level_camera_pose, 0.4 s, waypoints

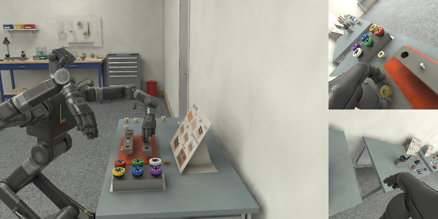R -305 386 1103, 0 100 1, 72 0 -70, 96, tips 15 -12 123, 21 106 124, 4 106 125, -13 107 122, -28 104 102. L -105 613 1606, 0 100 1, 11 -1 99, 27, tips 14 -25 125, 24 -67 125, 6 -66 126, -10 -43 56, -22 -42 51. Base. Camera 706, 0 26 97, 100 1 0
R424596526500600501572500430096t500500500i500500500m500500500r500500500l500500500 L474653651500600501511499599027t500500500i500500500m500500500r500500500l500500500 B500500500

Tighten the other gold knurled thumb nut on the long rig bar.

R424596526500600500572500430096 L474653652500600501450499587034t501502500i500496500m500495499r500502506l500501504
